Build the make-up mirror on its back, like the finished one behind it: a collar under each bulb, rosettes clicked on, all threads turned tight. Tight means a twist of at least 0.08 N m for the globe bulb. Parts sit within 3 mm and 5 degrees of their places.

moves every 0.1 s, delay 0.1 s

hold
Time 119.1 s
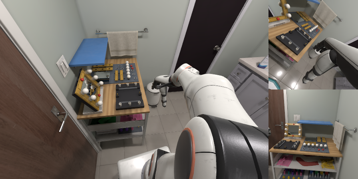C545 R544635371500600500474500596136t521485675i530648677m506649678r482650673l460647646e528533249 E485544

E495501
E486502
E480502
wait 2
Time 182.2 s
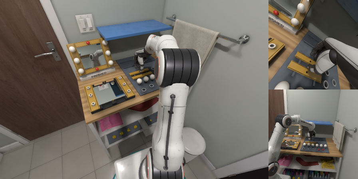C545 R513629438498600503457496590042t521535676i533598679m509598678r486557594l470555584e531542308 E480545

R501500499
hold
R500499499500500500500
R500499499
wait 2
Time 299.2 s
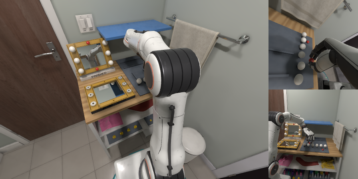C545 R531618402500600499600501507018t522547676i533586677m509585678r486558586l470557577e523537296 E480545

R446495498500492501500i500499500m499497499
R447498499500493501500r500501499
R446499499500493502500
R447500499500493502500l500501500
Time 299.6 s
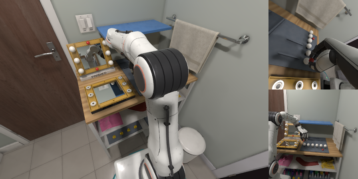C545 R507617401500600499598500518018t522547676i533586678m509585678r486559585l470557577e517538296 E480545

R447501499500493501500
R447502499500492501500
R446502499500492502500
R447502500501493502500
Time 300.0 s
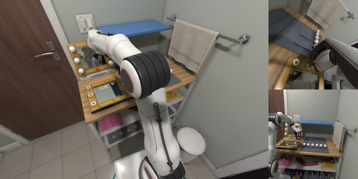C545 R483617401500600499596501529018t522547676i533586678m508585678r486559585l469558577e509541299 E480545

R447504500501493502500
R450506500501493501500
R454507500500493501500
R463508500500494501500
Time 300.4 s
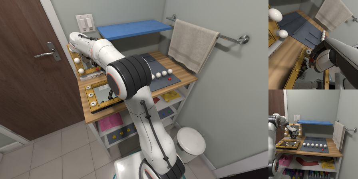C545 R460620401500600500592500539018t522547676i533586678m508585678r486559585l469558577e499546303 E480545

R473509500500495501500
R483509501500496501500
R491507501
R496505500500499501500
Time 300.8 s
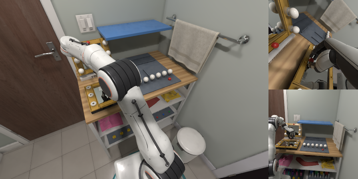C545 R449624401500600499589501545018t522547676i533586678m508585678r486559585l469558577e493551306 E480545

Rt499502500
R501500500r500500501
Rl501499501
Rt500503499
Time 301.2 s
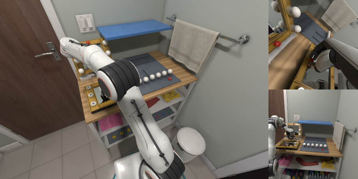C545 R448625401499600499589501546018t521546677i533586678m508585677r486559586l469557577e492551306 E480545

hold
hold
hold
hold
hold
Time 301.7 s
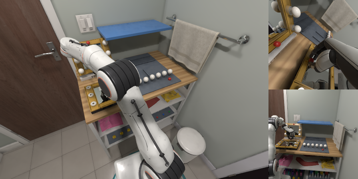C545 R448625401499600499589501546018t521546676i533586678m508585678r486559586l470557578e492551306 E480545

R502499500
hold
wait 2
R498500503
R495502505
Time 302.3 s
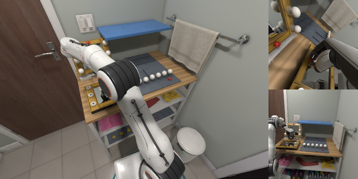C545 R448625401499600499589501546018t521546676i533586678m508585678r486559586l470557578e492551306 E480545

R496503505
R498503503
R499502502
R500503500
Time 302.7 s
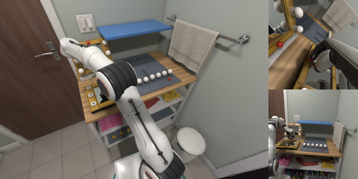C545 R446626403499600499589501546018t521546676i533586678m508585678r486559586l470557578e490554309 E480545

R501503500
R501502500
R501502500
R501502499
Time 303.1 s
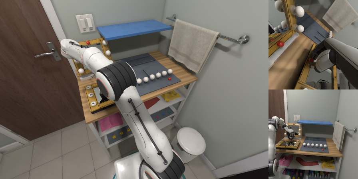C545 R446628404499600499589501546018t521546676i533586678m508585678r486559586l470557578e490554309 E480545

R501501499
R501501499
R501502499
R501503499
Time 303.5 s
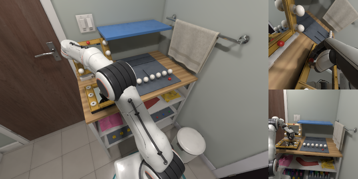C545 R446629404499600499589501546018t521546676i533586678m508585678r486559586l470557578e490554309 E480545

hold
hold
R502499500
hold
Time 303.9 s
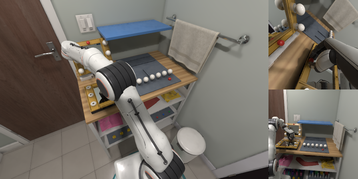C545 R446630404499600499589501546018t521546676i533586678m508585678r486559586l470557578e490554309 E480545

hold
hold
Rt500502500m500499500
Rt500501500m500499500
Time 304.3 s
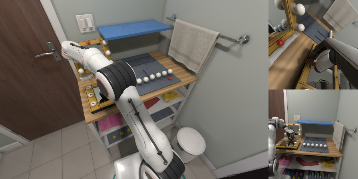C545 R446630404499600499589501546018t521546676i533585678m508585678r486559586l470557578e490554309 E480545

Rt500499500i500501500m500501500
R501498499
R501497499i501497500r500498508l500499507
R501495499
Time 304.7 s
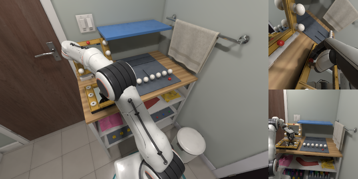C545 R446629404499600499589501546019t521545676i533586678m508586678r486558588l470556580e490554309 E480545

R501496500i500496500
R501497500i500496500
R501499499t501510498i499497499m500496499r500500499l501500499
R501500499t500502500i500499500m500498500r499500500l501500500
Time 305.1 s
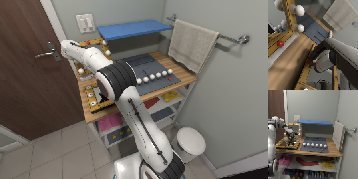C545 R446629404499600499589501546014t521547676i534580677m508585677r486557594l470556585e490554309 E480545

R501502499t500503501i500500501m500496501
R501505500t500496501m500497501r500500501
R501507499t500504499i500499499m500499499r500500499l500500499
R501509499r500500497l500500497
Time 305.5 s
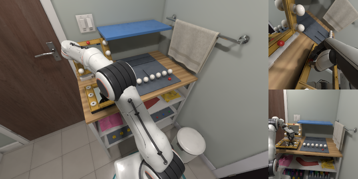C545 R446630404499600500589501546012t521548676i534580678m508582678r486557594l470556585e490554309 E480545

R501510499r500501496
R502512499l501500497
R502512499
R502513499r500500499
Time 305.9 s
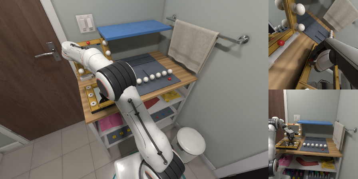C545 R446630404498600500589501546012t521548676i534581677m508583677r486558590l470556581e489554309 E480545

R502510499
R502506499
R502502499
R502498499
R501497499t500502500i500499500
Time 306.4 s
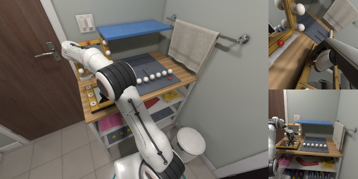C545 R446630404499600499589501546013t522548676i534581677m508583677r486558589l470556581e490554309 E480545

Rt499500500i500499500
R502498499t500499500i500501500m500501500
Rt500498500i500502500m500502500
Rt500498500
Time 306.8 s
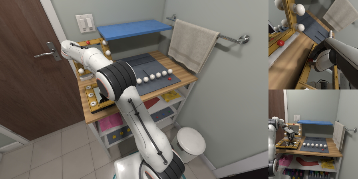C545 R446629404499600499589501546014t521547677i534582677m508584677r486558589l470556581e490554309 E480545

R501499500i500502500
Ri500503500m500501500r500500501l500500501
Ri500504500m500502500r500500503l500500502
Rl500500503
Rm500502500r500500503
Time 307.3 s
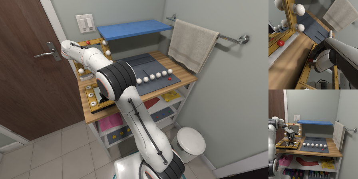C545 R446629404499600499589501546020t521545676i534586677m509586677r486557591l470556582e490554309 E480545

R501500499i500501500l500500502
R501501499
Rt500501500
Rt501508498i499498499m500498499r500500499l501500499
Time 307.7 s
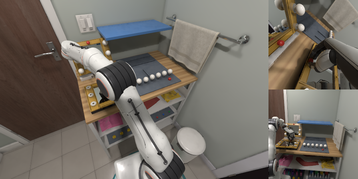C545 R446630404499600499589501546021t521545676i534587677m509588677r486557593l469556584e490554309 E480545

Rt500502500i500499501m500499501r500500501l501500500
Rt500505499i499499500m500499500r500499500
Rt501514496i499495499m500495498r500500497l500501497
Rt502524491i498490496m500490495r500500496l501500496
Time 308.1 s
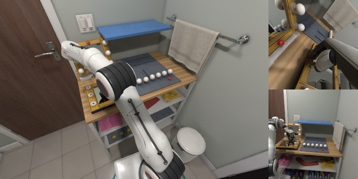C545 R446630404499600499589501546017t521548676i533586678m509586677r486557593l470556584e490554309 E480545

Rt502520493i499493497m500493497r500500496l501501496
Rt501513496i500496499m500495499r500500496l501501496
Rt501514496i499496499m500494498r500500496
R503498501i499496499r500501496l500501497
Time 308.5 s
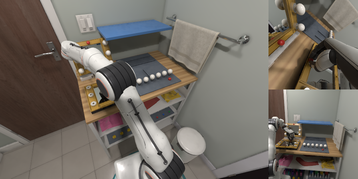C545 R446630403499600499589501546011t522551675i533583676m509584677r486557588l470557579e490554309 E480545

R503497501r500501496l500501497
Rt501511497i500498500m500496499r499501496l500501497
R502496500t500506499i500501501m500499500r499501497l500501497
Rt500503499i501502501m499500500r499502499l500500499
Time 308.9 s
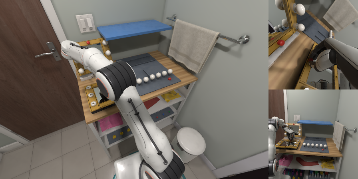C545 R446630403499600499589501546011t522551676i533582677m509584677r486558583l470558575e490554309 E480545

Ri500501500l500500501
Rt500502500i500499500m500499500
Rt500495501i500501500m501502501r500498508l501498507
Rt500494502i501502501r500498507
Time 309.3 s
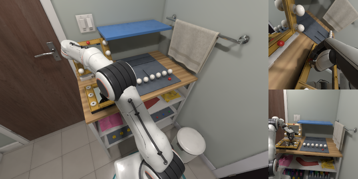C545 R446629404499600499589501546010t522552675i533584677m508583677r485560582l469558575e490554309 E480545

hold
Rt500491501i500506501m500506501r500500503l500500502
R501498500t500495500i500505500r500500503l500500503
R502495500m500504500r500500503
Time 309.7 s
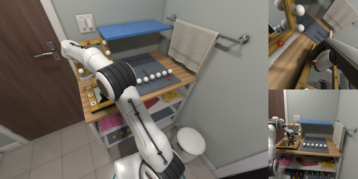C545 R446629404499600499589501546020t521545677i534587678m509586678r486558590l469556581e490554309 E480545

R502490499i500502500m500502500r500500502
R504487499r500499502l501499501
R508486500501499501500i500501500m500501500
R517485501
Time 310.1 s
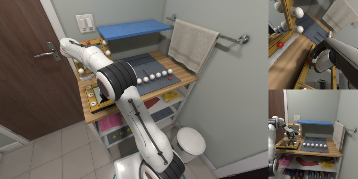C545 R446626404499600499589501546028t521542677i534591678m509591678r486557593l469556584e490553309 E480545

R527484502500499501500
R538485503
R548488504499500500500
R553491505
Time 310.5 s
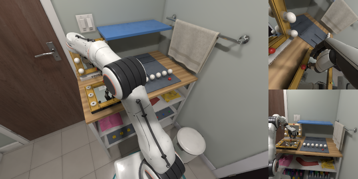C545 R460619405497600500588502547028t521542677i534591678m509591678r486557594l470555585e501546304 E480545

R555494506499500499500
R555495505
R555496505
R554497505500500499500
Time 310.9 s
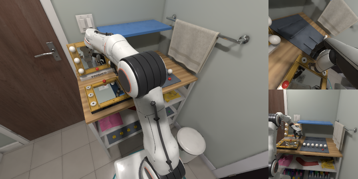C545 R481617407498600498588503547028t521542677i534591678m509592678r486557594l470555585e509541300 E480545

R555498505
R554498505500500499500
R555498505
R555499504500500498500
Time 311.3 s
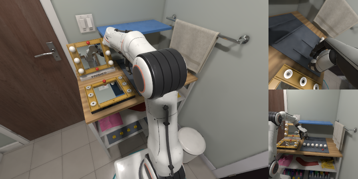C545 R504616410498600498588503548028t521542677i534591678m509592678r486557594l470555585e518538296 E480545

R556500503
R555500503
R554500503
R555501503
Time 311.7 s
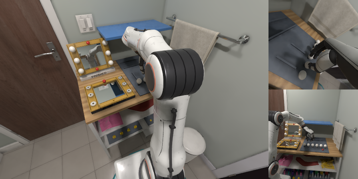C545 R531617412499600497588502548028t521542677i534591678m509592678r486557594l470555585e525536293 E480545

R554502503502500499500
R554503503
R554506503502500498500
R550511505
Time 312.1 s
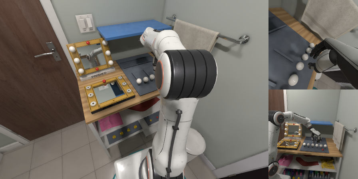C545 R552618413499600498588502548028t521542677i534591678m509592678r486557594l470555585e529536292 E480545

R543516507501499499500
R533519508
R523519507501499500500
R513515505
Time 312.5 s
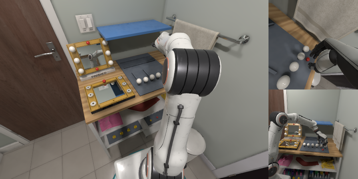C545 R571625416499600499587501549028t521542677i534591678m509592678r486557594l470555585e533537296 E480545

R506510503
R502506502
R500503501
hold
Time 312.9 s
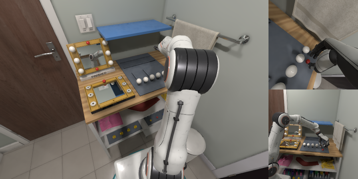C545 R575630418499600499587501550028t521542677i534591678m509592678r486557594l470555585e535538299 E480545

R500499499
hold
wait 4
R499499499
R498499499
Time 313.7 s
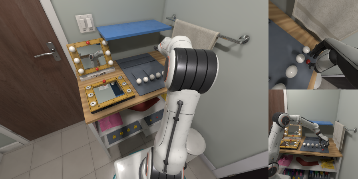C545 R575630418499600499587501550028t521542677i534591678m509592678r486557594l470555585e534538299 E480545

hold
hold
hold
R499507501
R498514502
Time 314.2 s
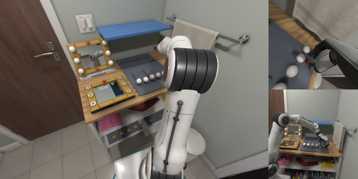C545 R575630418500600499587501550028t521542677i534591678m509592678r486557594l470555585e534538299 E480545

R498515501
R499511500
R499509499
R500507499
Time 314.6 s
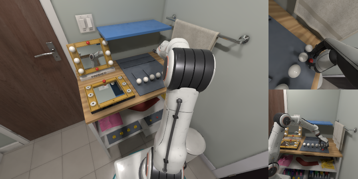C545 R574637419500600499587501550028t521542677i534591678m509592678r486557594l470555585e535539302 E480545

R500503499
hold
Rt500504500i500497500m500497500
Rt500506500i500495500m500495500
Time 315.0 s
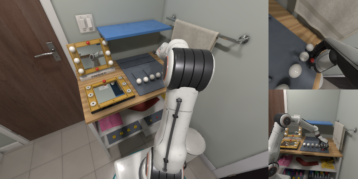C545 R574638419499600500587501550028t521542677i534591678m509591678r486557594l470555585e535539302 E480545

Rt500502500i500498500m500498500
Rt500507498i500498499m500498499r500501499l500500499
Rt501512497i499496499m500496498r500500496l501501497
Rt501514497i499495499m500495499r500500496l501501496
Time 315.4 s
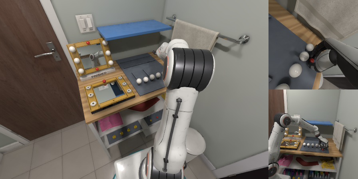C545 R574638419499600499587501550021t521545677i534587678m509588678r486557593l470555584e535539302 E480545

Rr500500496l501501496
Rm499495498r500500496l501501496
Rt500508498i500497499r500500496
Rt500505499i500498500m500497499r500501496l500501497
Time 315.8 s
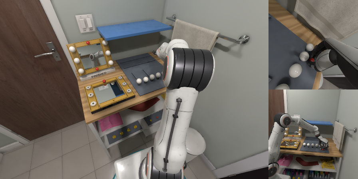C545 R574638419499600499587501550016t522548677i533585678m508586677r486557587l470557578e535539302 E480545

R500497499500499500500t500504499i500499500m500498500r500501496l500501497
R500493498
R499490496500498500500t499503499m500498499r499502499
R497489492500496500500t499502499i500500499r499501501l500499502
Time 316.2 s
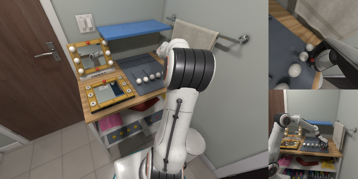C545 R574636419499600499586501551017t522548677i534586678m509587678r486558583l470558575e535539301 E480545

R493488487500494500500t499501499m500499499r500501503l501499503
R487485482499491500500r500500504l501499503
R478485478499488500500t500504499i500499500m500498499
R470486476499485500500r499500500
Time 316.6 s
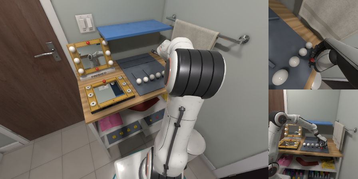C545 R570631413500600498580501561018t521547676i534586677m509587678r486558587l470557579e533536293 E480545

R462488475498484500500m500497499r500500498l500500499
R456489475498483501500
R453490476498482501500
R453492476499482502500l501501499
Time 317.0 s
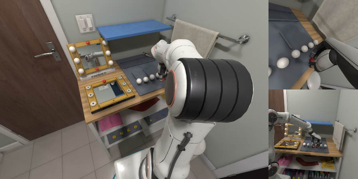C545 R553626402501600497562502578017t521548676i534586677m509587678r486558586l469557578e530533278 E480545

R452493476499482502500
R452494476499482502500
R452494477499482502500
R452495477499482502500
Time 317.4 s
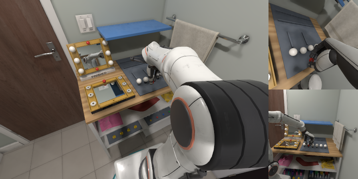C545 R532623392502600497539502592017t521548676i534586677m509587678r486558586l470558577e530532263 E480545

R451495477499482503500
R451496477499482503500
R451496477499482503500
R452497476499482503500
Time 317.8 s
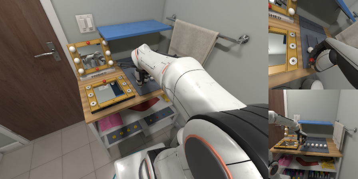C545 R508621381502600497509503600017t521548676i534586677m509587678r486558586l470558577e533533251 E480545

R453497475499482503500
R453497476500481503500
R454498476500481503500
R456500476500482502500
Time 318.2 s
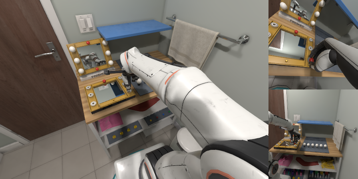C545 R490620371501600498484502599017t521548676i534586677m509587678r486558586l470558577e537534247 E480545

R462502478500483502500
R469505481500485502500
R478506487500489502500
R485506491500492502500
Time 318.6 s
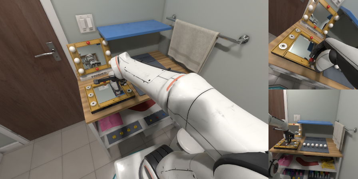C545 R475622362501600499461501592017t521548676i534586677m509587678r486558586l470558577e540535246 E480545

R492506495499494501500
R496504497499496501500
R498502499
hold
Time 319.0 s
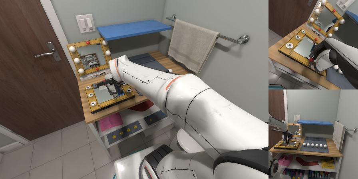C545 R472624360501600499454501589017t521548676i534586677m509587678r486558586l470558577e541535247 E480545

hold
hold
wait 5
R501500501
hold
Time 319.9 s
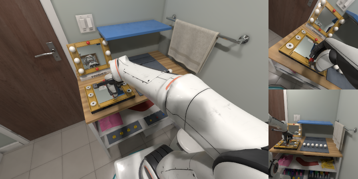C545 R471624360500600499454501589017t521548676i534586677m509587678r486558586l470558577e540535247 E480545

R501500500
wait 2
R498501497
R496503494
R496504493
